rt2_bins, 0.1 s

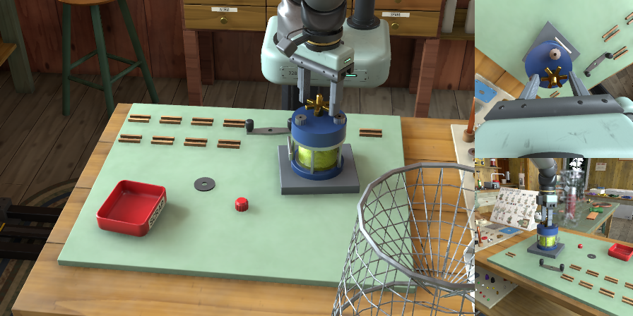R 576 56 168, 0 0 -100, -59 -80 0, 60. Base. Camera 1685 81 855, -79 -13 -59, -14 99 -3

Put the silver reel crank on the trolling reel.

0 128 128 131 128 128 128 116 128 128 128
